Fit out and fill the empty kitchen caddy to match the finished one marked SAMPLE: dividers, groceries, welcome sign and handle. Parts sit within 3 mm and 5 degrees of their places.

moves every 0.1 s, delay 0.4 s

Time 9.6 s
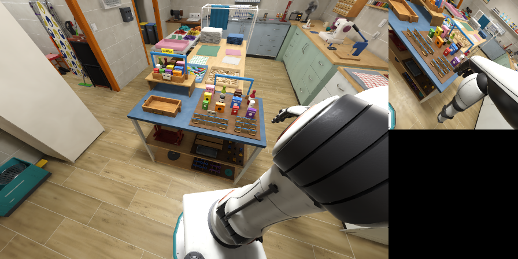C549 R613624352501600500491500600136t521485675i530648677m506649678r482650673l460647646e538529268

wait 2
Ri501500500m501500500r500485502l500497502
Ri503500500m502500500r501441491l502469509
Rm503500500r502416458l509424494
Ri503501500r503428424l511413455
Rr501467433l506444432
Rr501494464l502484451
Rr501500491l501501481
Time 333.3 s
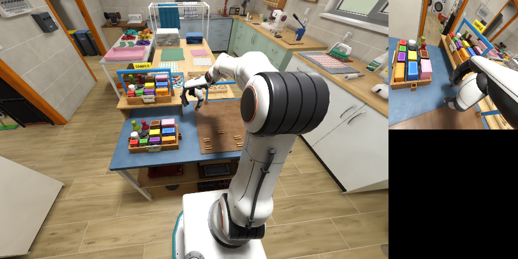C549 R500622407490599496419494558051t521528676i534600678m509600678r486557593l470555584e535534294

R538490535503519498500t500501500i500500499m500501500r500499500l501500500
R538489535503518498500i500501500m500501500r500500501l500500501
R537490535504517498500
R537490536504517498500
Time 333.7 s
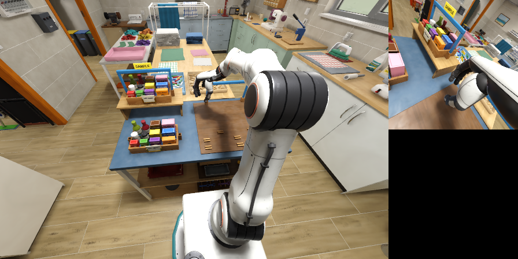C549 R516618423490599502438492578045t521532676i534599678m509599678r486557593l470555584e537535298

R537490536503516499500
R538491537503515498500
R537492537503514498500
R537492536503513498500
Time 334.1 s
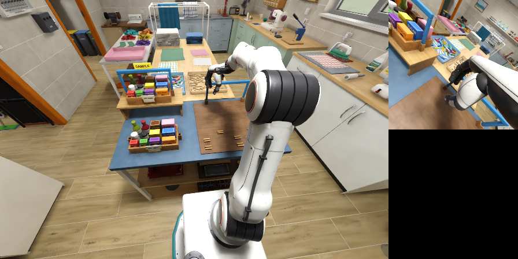C549 R533614438493599508461490591045t521533676i534599678m509600678r486557594l470556584e540537303

R536495535503511498500
R534498534502508498500
R528503528502505499500
R518508518
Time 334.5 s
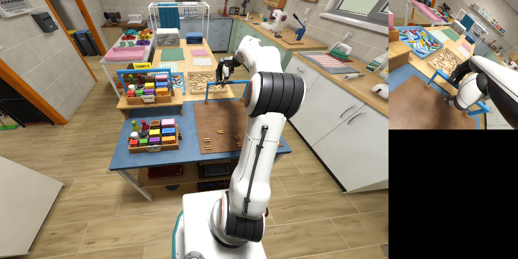C549 R550610454496599511481489598045t521533676i534599678m509600678r486557594l470556585e544543313

R509508509502501499500
hold
hold
R499499500
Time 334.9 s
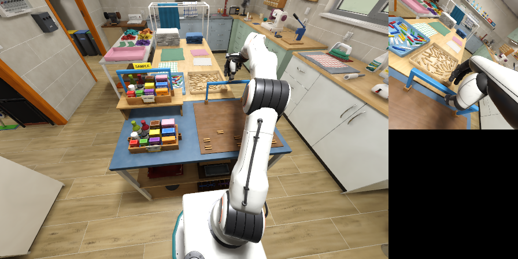C549 R564611467498599512491488599045t521533676i534599678m509600678r486557594l470556585e549554325

hold
hold
hold
R499498498
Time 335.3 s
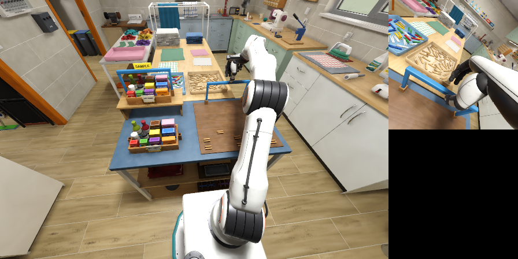C549 R566613468499599513492487599045t521533676i534599678m509600678r486557594l470556585e550556327

R498498498
hold
hold
hold
R501501498t500504500i500495500m500496500
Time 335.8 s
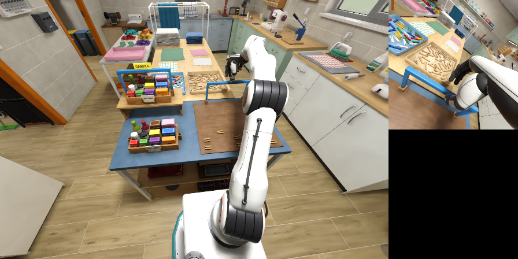C549 R566613469499599513492487599045t521533676i534599678m509600678r486557594l470556585e550556327

R501502498
R501502498t500504500i500495500m500495500
R500502498501500500500t500504500i500495500m500496500
R500508498m500496500
R500514498t500503500m500496500
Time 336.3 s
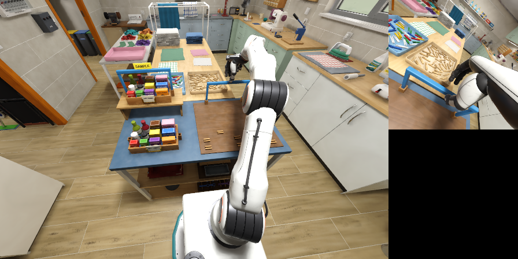C549 R566613468499599513491487599043t522534676i534598678m509599678r486557594l470556585e550555327

R500517499t500499500m500501500
R500514499t500503499i500498499m500499499r500500498l501500499
R500508499t500501500i500500501m500499500r499500500l501500500
Ri500499500m500499500r499500500
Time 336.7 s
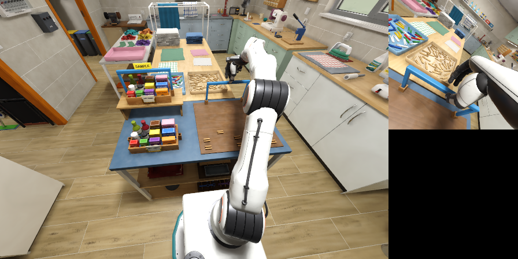C549 R566615468499599514491486599032t522539676i534591678m509593678r486557594l470556585e550555326

Rt500503500i500499500m500499500r500501498l500500498
Rt499501500i500500499m500500501r500500501l500500501
Rt500502500i500498500m500499500r501500500l500500501
Rr500500502
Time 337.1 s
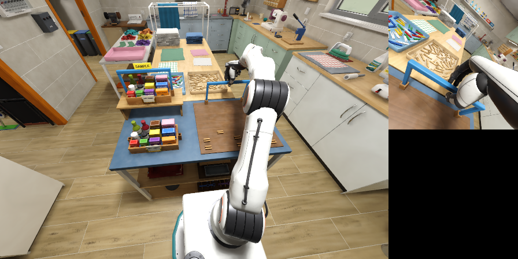C549 R566621468499599514492486599028t522541676i534590678m509591677r486557593l470556584e550555327

Rt500503501i500496501m500495500
Rt500504500i500495500
Rt500504500i500495500m500496500
Rt500505500i500494500m500495500
Rt500501500i500499500m500495500
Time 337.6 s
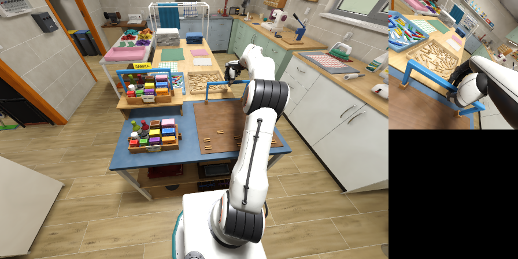C549 R566621468499599514492486599024t522543676i534588678m509590678r486557594l470556585e550555327

Rt500499500m500495500
Rt500505499i499495499m500499499
Rt501514497i499492498m500496498r500500497l501500497
Rt502521494i498489497m500494497r500500496
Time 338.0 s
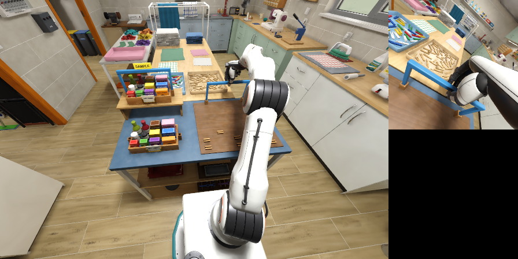C549 R566621468499599514492486599016t522547677i534583679m509584678r486557594l470556585e550555327

Rt502522493i498489496m499492496r500500496l501501496
R499498499t502522493i498487496m499491496r500500496l501501496
R499488499r500500496
R500475498r500501496l501501497
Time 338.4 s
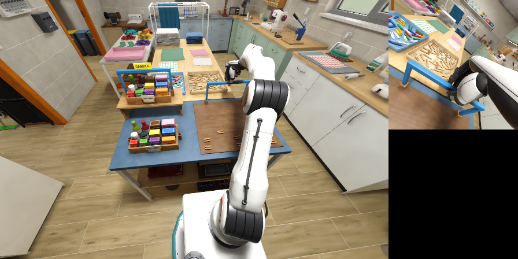C549 R566621468499599514492486599014t522547677i534582679m509583678r486557592l470556584e550555327

R500463494r500501496l500501497
R499459488
R494455480i497487495r500501496l500501497
R489456472
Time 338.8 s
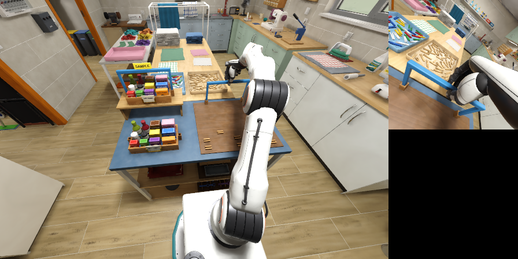C549 R566618468499599514492486599012t522548677i535582679m509582678r486557587l470557579e550555326

R480461467r499501496l500501497
R473467464
R466475464r499502498l500501498
R461481464
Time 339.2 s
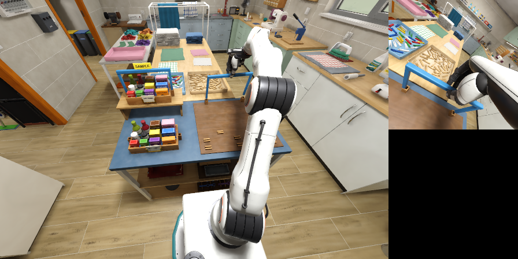C549 R564601462499599515492485599012t521548677i535581679m509582678r486558583l470558575e548550321

R457487465
R456491466
R454495467
R453497467
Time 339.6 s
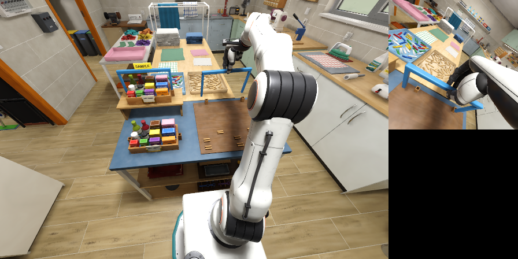C549 R552588448499599515492485598012t521548677i535581679m509582678r486560580l469559573e542539306

R455498468
R455498468
R455498468
R454497467
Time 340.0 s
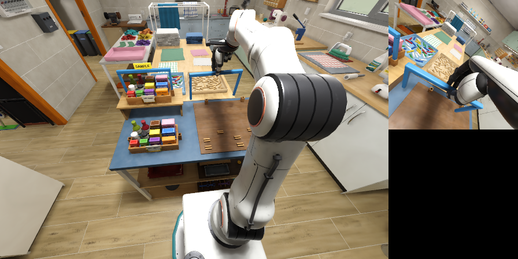C549 R532585434499599515492485598012t521548677i535581679m509582678r485560580l469560573e536533291

R454497467
R455497468
R456498469
R455498469
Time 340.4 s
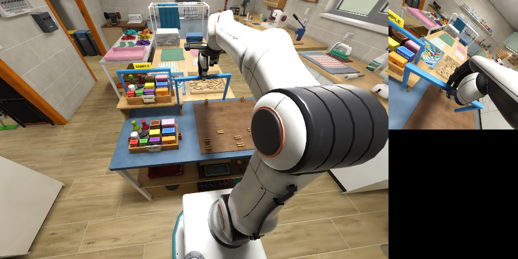C549 R512585421499599515492485599012t521548677i535581679m509582678r485560580l469560573e534530278

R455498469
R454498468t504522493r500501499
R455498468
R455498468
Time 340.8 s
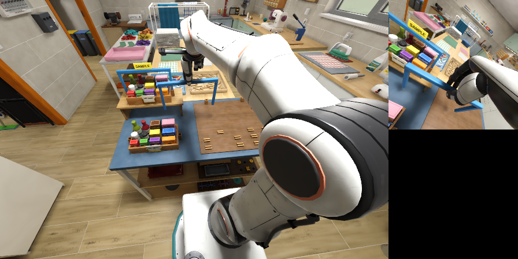C549 R493584408499599515492485599012t521548677i535581679m509582678r485560580l469560573e534529269

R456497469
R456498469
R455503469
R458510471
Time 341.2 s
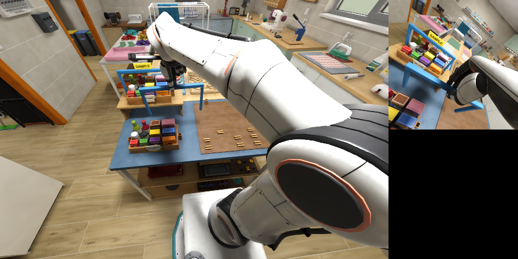C549 R472583395499599515492485599012t521548677i535581679m509582678r486561579l469560572e535529265

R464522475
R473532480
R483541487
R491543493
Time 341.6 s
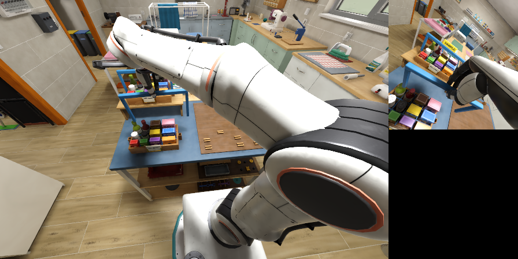C549 R452584382499599515492485599012t521548677i535581679m509582678r486561579l469560572e534529267

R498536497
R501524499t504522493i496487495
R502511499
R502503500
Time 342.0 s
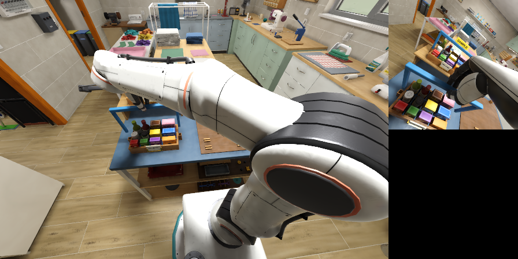C549 R441599375499599514492486599012t521548677i535581679m509582678r486561579l469560572e531529269

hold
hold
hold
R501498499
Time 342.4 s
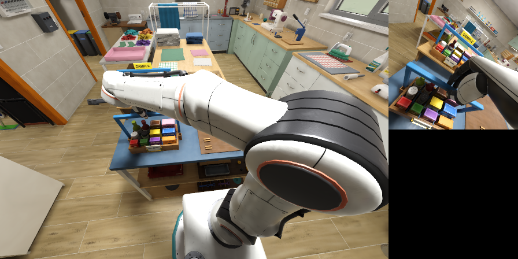C549 R441608374499599514491486599012t521548677i533581679m509582678r486561579l469560572e530529270

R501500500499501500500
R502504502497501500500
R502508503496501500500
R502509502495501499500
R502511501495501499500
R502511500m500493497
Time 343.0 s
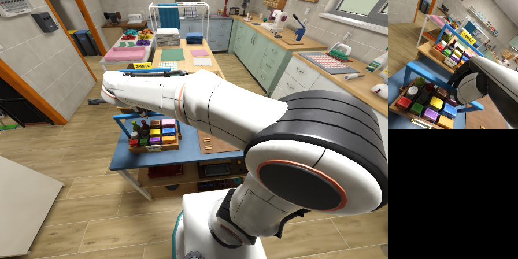C549 R441608374498599513492487599012t521548677i533581679m509582678r486561579l469560572e529529271

R502509500
R502508500
hold
R503507499
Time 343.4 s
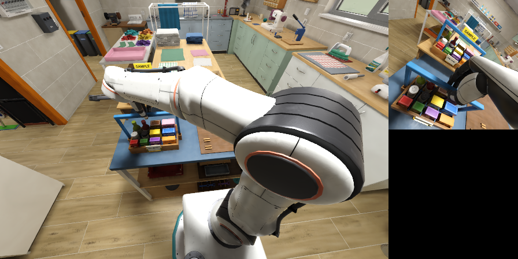C549 R441610375499600507493492599012t522548677i533581678m509582677r486561579l469560572e527530273

R503507498
R502508498
R501508498
R501508499
R501509500
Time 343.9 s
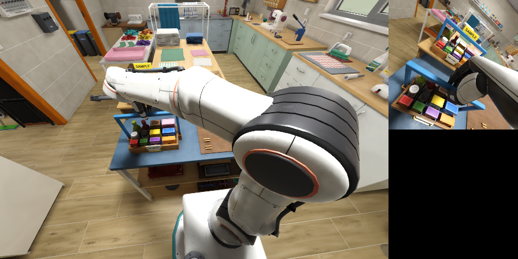C549 R441611375499600507493493600012t523548677i533581678m509582677r486561579l469560572e527530273

R502511501
R502514500t502522493m499493498
R502516499
R502514498
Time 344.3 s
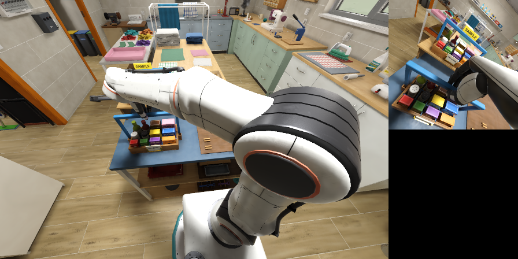C549 R441611375499600507493493599012t523548677i533581678m509582677r486561579l469560572e527530273

R502509499
Rt500510496i500494498m500496498
hold
Rt500509497
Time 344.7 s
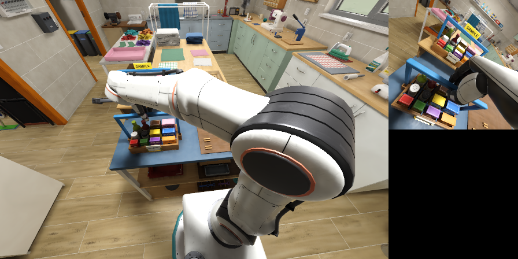C549 R441615375499600506493494600000t523557674i532575676m508578676r486561579l469560572e526530274

Rt501509497
hold
R502500500t501510497i498493498m500498499
hold
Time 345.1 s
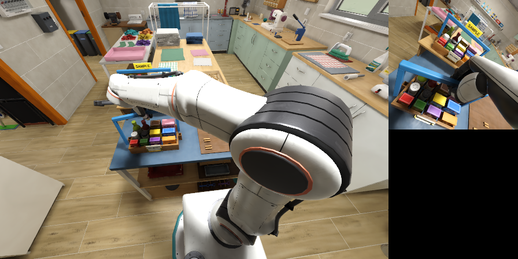C549 R441616375499600506493494600000t523561673i533575677m508574675r486561579l469560572e526530274

Rm500497499
Rt501510496i499492497
Ri499491497
R502498500t501511496m500497499
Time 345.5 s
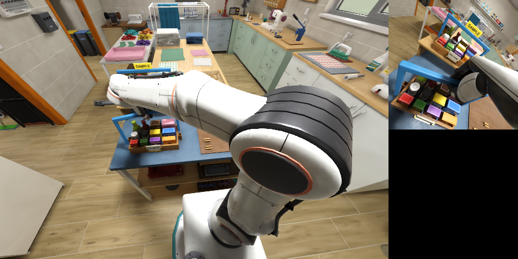C549 R441616375499600506493494600000t523561674i533575677m508574675r486561579l469560572e526530274

R502495500
R501493499501502500500
R501494498501505500500m500497499
R501497498502507500500
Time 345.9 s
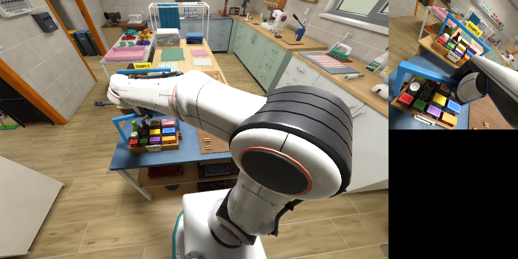C549 R441616375499600506493494600000t523561674i534574677m509573675r486561579l469560572e526530274

R501498498503508500500
R501499497503509500500m499496498
R500499497503509500500
R501500498503508500500t501512496
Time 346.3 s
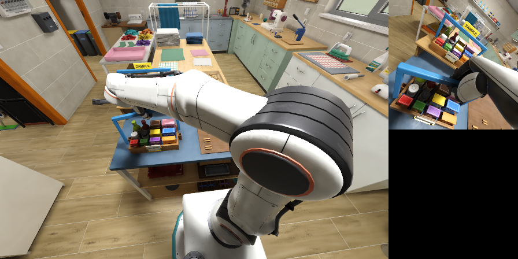C549 R441614375499600508498492600000t523561674i534574677m509573675r486561579l469560572e526530273

R501501497503508500500
R501502497502507500500
R500501499501504500500i497491497
hold
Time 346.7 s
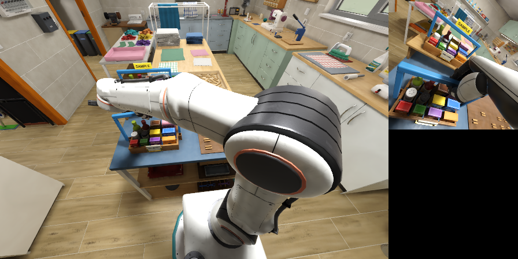C549 R441614374500599512511488599000t523561674i534574677m508573675r486561579l469560572e524530274

hold
R502499499
R502499498
R501500494
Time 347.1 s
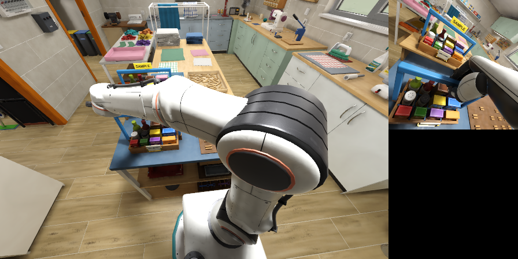C549 R441615374501599515520485597000t522561674i534574678m508573675r486561579l469560572e522530275

R501501490
R502504489
R501507491
R501511495
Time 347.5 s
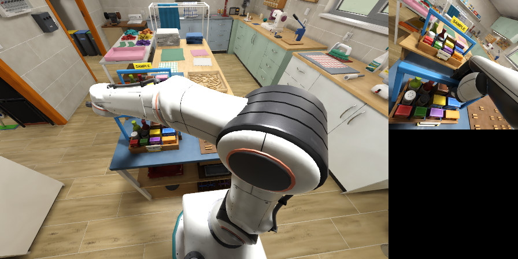C549 R441615373501599515519485597000t522561674i533574678m508573675r486561579l469560572e522530275

R501513498
R501513500
R501513500
R502513500
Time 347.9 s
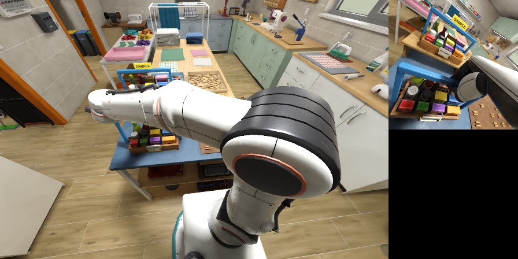C549 R441618369501599515519485597000t522561674i533574678m508573675r486561579l469560572e523530274

R502512500
R501512499
R501511499
R501508499
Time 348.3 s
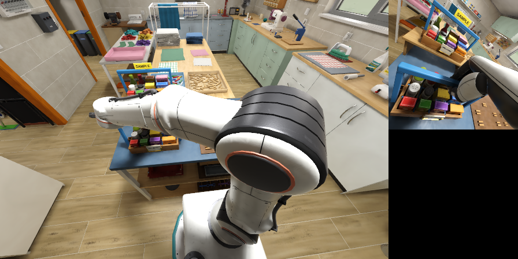C549 R441624369502599515519485597000t522561674i533574678m508573675r486561579l469560572e521531275

R501504500
R501502498
R502501497
R502500495
